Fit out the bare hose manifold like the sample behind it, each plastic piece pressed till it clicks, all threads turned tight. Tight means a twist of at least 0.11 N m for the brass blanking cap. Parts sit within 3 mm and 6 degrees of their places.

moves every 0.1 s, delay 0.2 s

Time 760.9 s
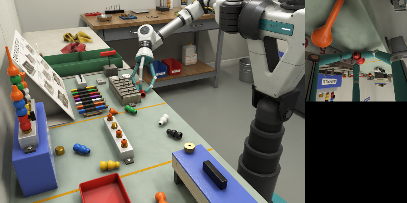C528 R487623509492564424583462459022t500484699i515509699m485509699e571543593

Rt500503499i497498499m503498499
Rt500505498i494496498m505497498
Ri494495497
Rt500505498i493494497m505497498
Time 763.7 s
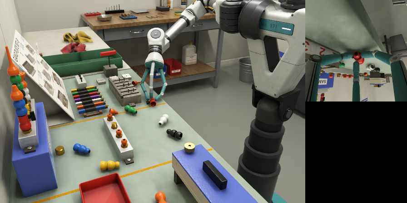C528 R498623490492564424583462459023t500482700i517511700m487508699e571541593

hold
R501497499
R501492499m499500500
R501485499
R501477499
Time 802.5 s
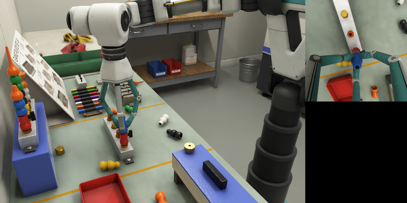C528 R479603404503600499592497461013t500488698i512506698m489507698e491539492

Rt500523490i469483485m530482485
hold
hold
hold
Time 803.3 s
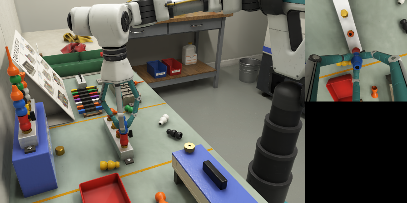C528 R479603404503600499592497461013t500488697i512506697m489507698e491539492

hold
hold
hold
Rt500517494i476486490m523486490
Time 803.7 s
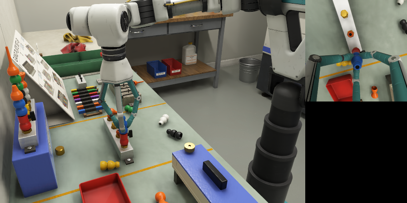C528 R478603404503600499592497461013t500488697i512507698m489507698e491539492

Rt500506498i492495497m508495497
Rt500499500i501500500m499500500
R501496500t500499500i501501500m499500500
Rt500498500i501501500m499500500
Rt500498499i501500499m499500499
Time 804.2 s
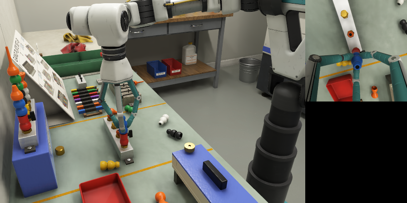C528 R478603404503600499592497461017t500487697i513508698m487508698e491539493

Rt500494500i504502499m496502499
Rt500492501i506503500m494503500
Rt500493502i506503501m494503501
Ri503502501
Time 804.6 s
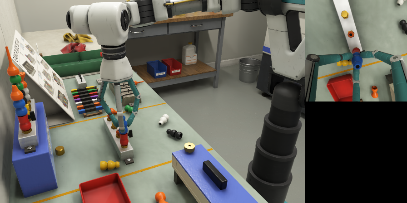C528 R478602404503600499592497461025t500482697i517510698m484510698e491538492

R502497499t500498501i501501501m499500501
R502487499
R502474500500498500500
R500464500499489501500
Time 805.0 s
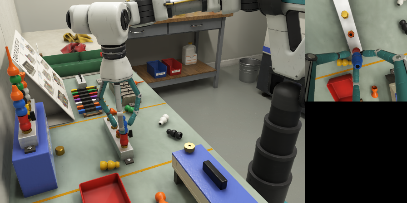C528 R478602404503600499592497461036t500476699i521512699m479512699e491538492

R498460500499477502500
R493469501499462503500
R488480501499450504500
R484491501499442504500
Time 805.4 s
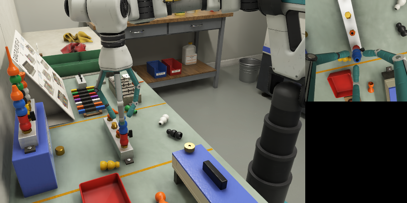C528 R478592405502600499596498474036t500476699i521512699m479512700e490533492

R480497502499439504500
R477500502500437505500
R476502502500436505500
R475504502501436506500
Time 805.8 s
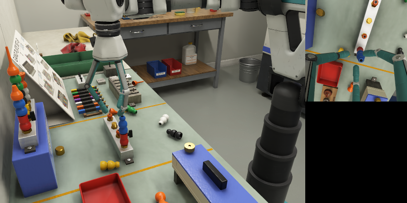C528 R472589405499600498595502532036t500476699i521512699m479512700e490531493

R474505503501436506500
R473505503502436506500
R473506503502436507500
R473507503503436507500
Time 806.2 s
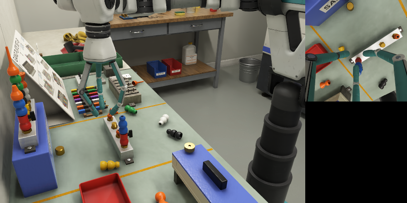C528 R464590406495600497553505585036t500476699i521512699m479512700e490530494

R473508503504437507500
R473508503504437507500
R473508502505437507500
R473509502505436507500
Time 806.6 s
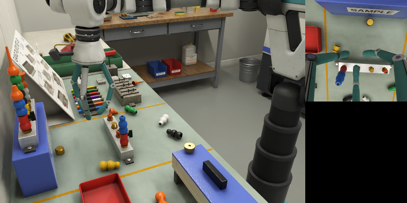C528 R455593407491600495488504599036t500476699i521512699m479512700e490529494

R473510503506436508500
R474511503507436508500
R475511503508437508500
R476511502508437509500
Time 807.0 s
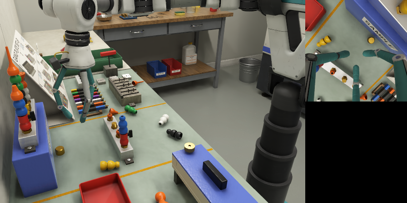C528 R446596408488599494429496570036t500476699i521512699m479512700e490529494

R478512502509437509500
R481513502509437509500
R485516502509440508500
R491524501507454506500
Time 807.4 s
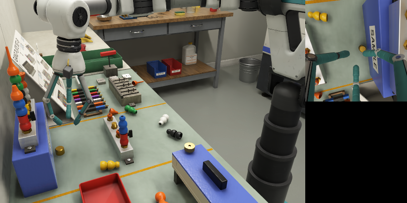C528 R437600408484598493402484510036t500476699i521512699m479512700e490530493

R496532500505472504500
R499532500
R501527500501495501500
R501517500500498501500
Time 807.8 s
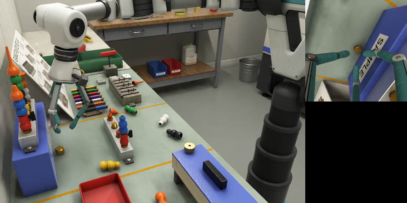C528 R434608409481598492409480464036t500476699i521512699m479512700e490533493

hold
hold
hold
hold
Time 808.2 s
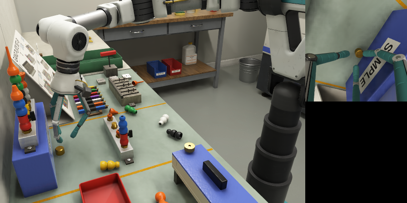C528 R434614409481598492410479461036t500476699i521512699m479512700e491535493

hold
hold
hold
R503498500
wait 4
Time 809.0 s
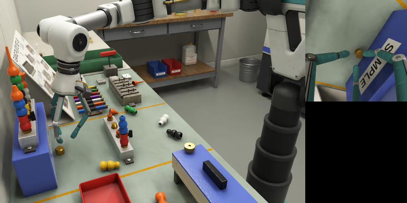C528 R434614409481598492410479461036t500476699i521512699m479512700e491535494

R499508498
R497517496
R496523496
R496523496
R497519497
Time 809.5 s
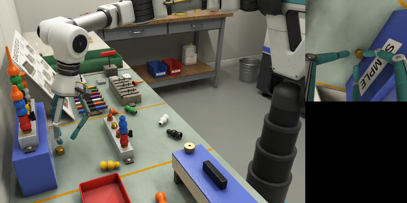C528 R433617408481598492410479461036t500476699i521512699m479512700e491537492

R498515499
R499509499
hold
hold
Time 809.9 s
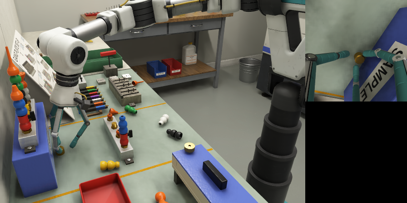C528 R432623408481598492410479461036t500476699i521512699m479512700e491539490

hold
Rt500502500i498499500m503499500
Rt500504500i496497500m505497500
hold
Rt500504500i496498500
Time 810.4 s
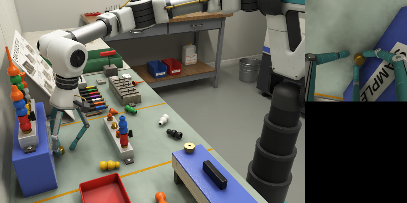C528 R432624408481598492410479461033t500477699i520512699m481511700e491540490

Rt500501500i496498499m504498499
Rt500504499i492496497m509495497
Ri492496497
Rt500506498i490496497m510495496
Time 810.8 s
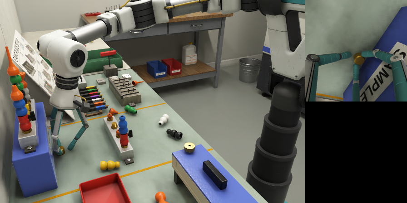C528 R432624408481598492410479461027t500481699i518510700m483509700e491540490

Rm510497497
hold
hold
hold
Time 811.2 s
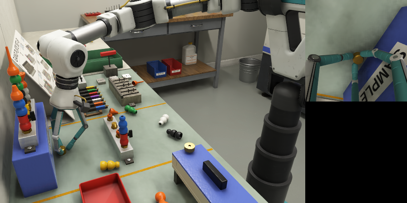C528 R432624408481598492410479461020t500487697i518507699m484506699e491540490

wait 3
R505498502
R510497505
R519496510
R526497514
R531497517
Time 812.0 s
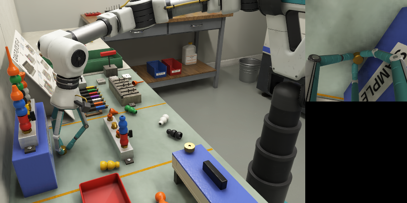C528 R433624408481598492410479461020t500487697i518507699m484506699e491539492

R533498518
R530499516
R524501513
R516501508
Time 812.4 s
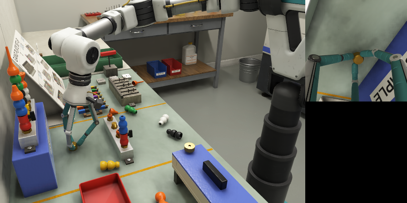C528 R442623413480598491410478461020t500487697i518507699m484506699e492539501

Rt500500501
Rt500497501i494500499m506500499
Rt500491502i500503500m499504500
Rt500488502i505506501m494507501
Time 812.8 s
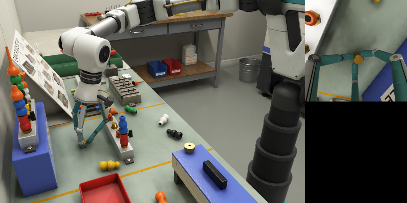C528 R446624416480598491410479461020t500487698i518507699m484506699e492539504

Rt500490501m494507500
Ri505504500m495505500
Ri502502500m498501500
Ri501501500
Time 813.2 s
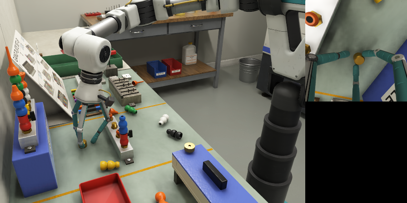C528 R446624416481598492410479461038t500474699i522512700m478513699e492539504

R501499499501500499500
R497499498503500495500
R494500496505500490500
R491500495507500485500
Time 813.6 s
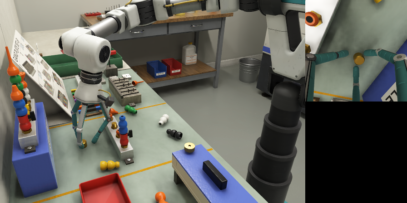C528 R446624416482598492410480461041t500474699i523514700m477513699e492539503

R490500494507500484500
R493499495505500488500
hold
hold
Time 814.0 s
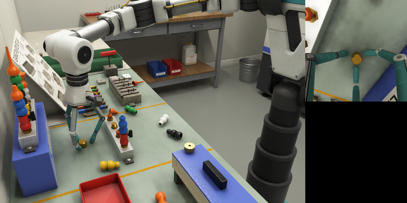C528 R444625415497600499408497460041t500474699i523514700m477513699e491540492

hold
R501498500500500500500
hold
hold
R502498499500514500500
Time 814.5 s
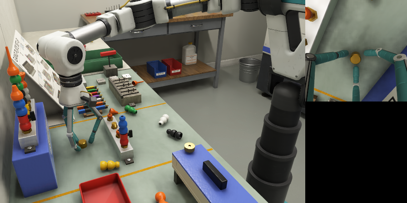C528 R444625415500600500408500460041t500474699i523514700m477513699e491540490

R502498499500529500500
R503499499500541500500
R503499500500547500500
R503499500500548500500
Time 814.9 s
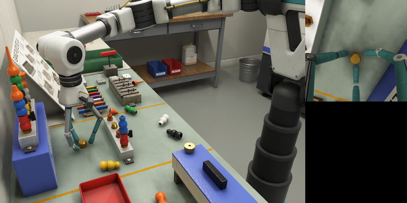C528 R444624415500600500402500481041t500474699i523514700m477513699e491540490

R502499500500549500500
R502499500500549500500
R503499500500547500500t500502500i498498500m502499500
R503498500500535500500t500508500i493496500m507496500
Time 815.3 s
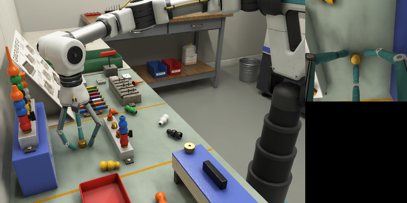C528 R444625415500600500405500532041t500474699i523514700m477513699e491541490

R502498500t500501500i498499500m502499500
Rt500508498i490494497m510494497
Rt500502500i498499500m502499500
Rt500504501i497498501m503498501
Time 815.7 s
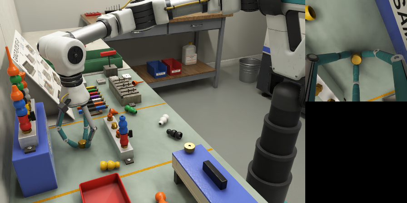C528 R444624415500600500419500559030t500478699i518511699m482510699e491541490

Rt500500501i499499500m501500500
Rt500512496i483491494m517491494
Rt500523491i471483487m529484487
Rt500527489i467481484m533481484
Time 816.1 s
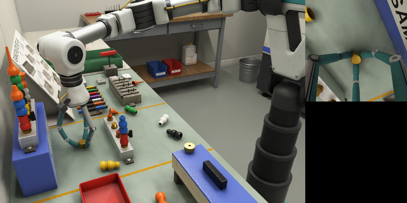C528 R444625415500600500420500559022t500482699i515508699m485508699e491541490

R502497500t500525490i467481484
R503490500500497501500m532480484
R505481501500491501500
R511473506500478500500t500523491
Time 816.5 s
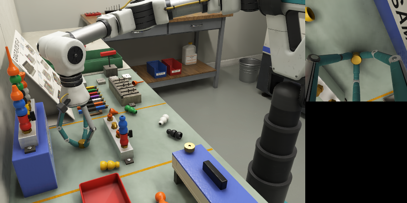C528 R444624415500600500419500559019t500485698i514508699m487509698e491541491

R519468511500464500500
R527468516500454500500
R533469519500449500500
R537473521501447500500
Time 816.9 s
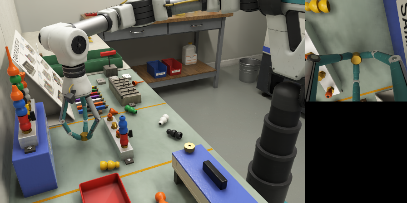C528 R449616417500600500405500532019t500484698i514508699m487508698e491537496

R537476522501447500500e503485533
R537480522501446499500e504487531
R536485521501448499500e505492529
R530491517501453499500e505495524
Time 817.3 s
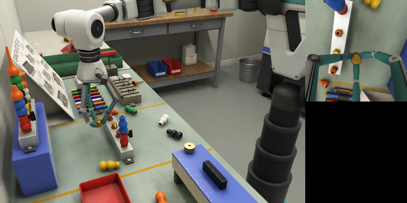C528 R459608424499600500403499476019t500484698i514508699m487508698e492532507

R524497513500460499500e505500520
R516503508500471499500
R509507504500481499500
R505506501
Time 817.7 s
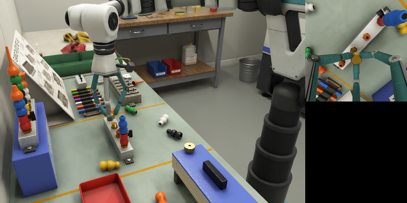C528 R467607429500600500423500436019t500484698i514508699m487508698e494531514

R502503500500495500500
R502500500
hold
Rt500523492i466481484
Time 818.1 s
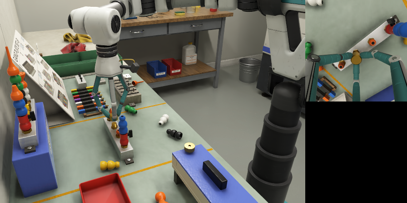C528 R468609429500600500430500429019t500484698i514508699m487508698e494532514

hold
R501499500
R501504500
R500509500
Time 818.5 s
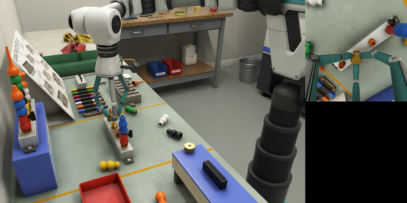C528 R468609429500600500430500429019t500484698i513508699m486508698e494532514

R501512499
R501511499
R501509499
R501507500
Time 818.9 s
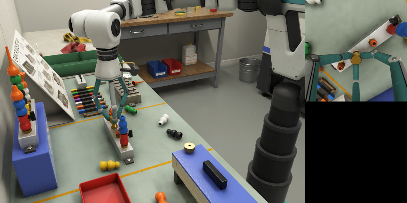C528 R468612429500600500430500429019t500484698i513508699m486508698e494534514

R502504500
R502503500500504501500
R502501500500525501500
R502500500500549500500
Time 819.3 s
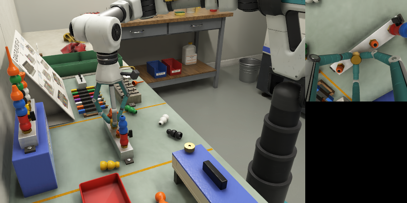C528 R468614429500600500429500429019t500484698i513508699m486508698e494534514

R502500500500569500500
R501500500500579500500
R502500500500582500500
R502500500500584500500e500502499
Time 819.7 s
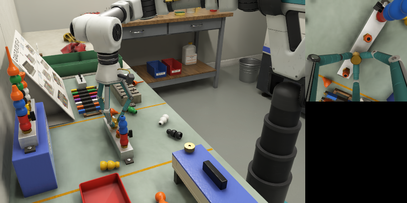C528 R468614429500600500402499480019t500484698i513508699m486508698e494535514

R502500500500584500500
R502500500500584500500
R502500500500584500500
R502500500500584500500
